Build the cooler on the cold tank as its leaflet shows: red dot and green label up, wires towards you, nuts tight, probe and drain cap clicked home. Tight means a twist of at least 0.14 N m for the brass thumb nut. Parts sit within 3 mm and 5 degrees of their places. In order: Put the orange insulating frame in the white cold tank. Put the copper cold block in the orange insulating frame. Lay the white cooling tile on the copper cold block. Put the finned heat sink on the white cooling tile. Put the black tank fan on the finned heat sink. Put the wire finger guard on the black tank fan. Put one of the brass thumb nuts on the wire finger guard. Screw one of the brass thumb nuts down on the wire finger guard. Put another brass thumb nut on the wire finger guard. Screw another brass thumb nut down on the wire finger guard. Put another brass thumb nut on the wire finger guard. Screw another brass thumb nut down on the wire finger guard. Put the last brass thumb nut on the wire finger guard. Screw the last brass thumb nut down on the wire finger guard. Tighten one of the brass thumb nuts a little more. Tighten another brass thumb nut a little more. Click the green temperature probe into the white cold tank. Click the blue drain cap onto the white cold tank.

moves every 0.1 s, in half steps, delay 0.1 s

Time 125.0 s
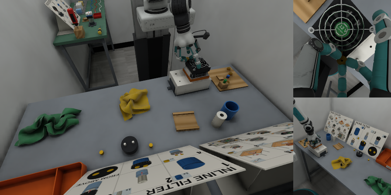C550 R551610402525596484404527511014t500484633i589471645m509512631r491512631l411471645e520464464

R500500500527600483500
R500500500527600483500t500507495m496497498
R500500500525600484500
R498500501526600486500
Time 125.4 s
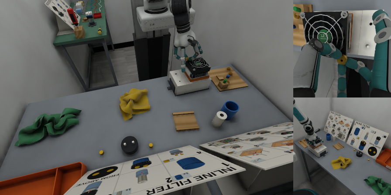C550 R551610402525596484442528577014t500485633i589471645m508512631r491512632l411471645e520464463

R498500501527600483500r503496497
R500502500527600483500
R500500500519572488500t500506494m498498499
R500500500507532496500
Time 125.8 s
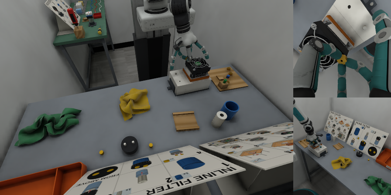C550 R551610402525596485510513599014t500485633i589471645m508512631r491512632l411471645e520464463

R498500501
hold
Rt500505496
Rt500502499m499499500r501498499
Rt500499500m500500501r500501500
Rm500501500
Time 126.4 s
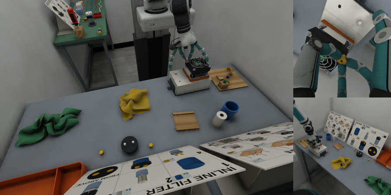C550 R551610402525596484517512598016t500483632i589471645m509512631r490514633l411471645e520464463

Rm501501500r500501500
Rt500500499m501501500r499501500
Rt500498499m501502500r499502499
Rm501502500r498502499
R498498501t500499500r499500500
R495476503498488501500t500496501i505498497m503503501r498503501l494498497
R490446506493472504500t500496501i513496492m503503501r498503501l487496493
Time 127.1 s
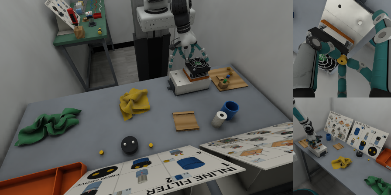C550 R552610402525596484516512598021t500482631i590471645m511515631r489515632l411471645e520464465

R491414508491458508500i516495490m502503501l487496492
R497392507489446512500t500498500i513496492m501502501l487496492
R505388504486432516500t500499500i510497492l489496492
R511394507483416518500i507498494l491497493
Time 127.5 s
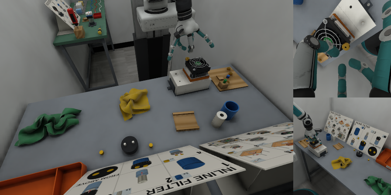C550 R551591403523596485481519596029t500477632i606465635m513518632r487518633l395466636e514461485

R525408513483406518500l494498495
R536420520485404517500
R549452529485404517500l498499498
R560486536485402517500
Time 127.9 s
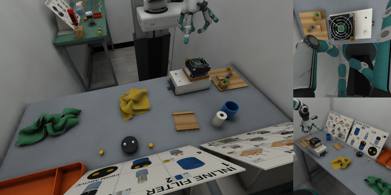C550 R557573407519597487423523560029t500477632i608465634m513518632r487518633l388464630e509462496

R564516535486402516500
R561536533488404515500l498499498
R557546528490404514500
R556548526489402512500
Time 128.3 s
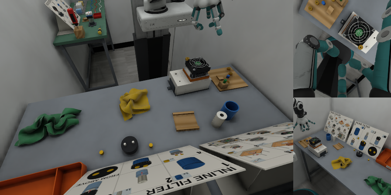C550 R570577414515598490401514491029t500477632i608465634m513518632r487518633l388464630e512461488

R558546520490402511500l499500499
R557546516490402511500
R557548509490402511500
R560548505492402510500
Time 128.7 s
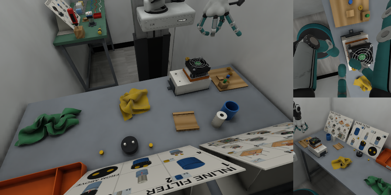C550 R583588418512599492432502427029t500477632i608465634m513518632r487518633l387463629e522462478

R561546499494402509500
R562546497494402509500
R561548492494402509500
R561548488495402508500
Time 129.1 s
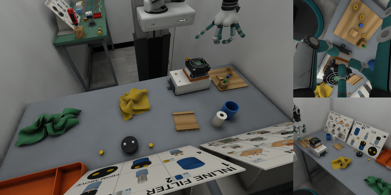C550 R597598417508600495498495400029t500477632i608465634m513518632r487518633l387463629e537466467

R560550483495402508500
R559554482495402508500
R556562484498400508500
R553570486500400507500
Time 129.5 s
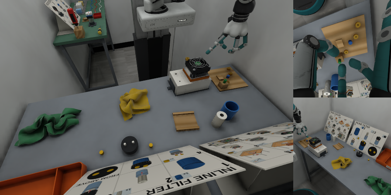C550 R610610413504600497565495424029t500477632i608465634m513518632r487518633l387463629e552476457

R545580488500402504500
R537590491500404504500
R523586495499420503500
R511572498500446500500
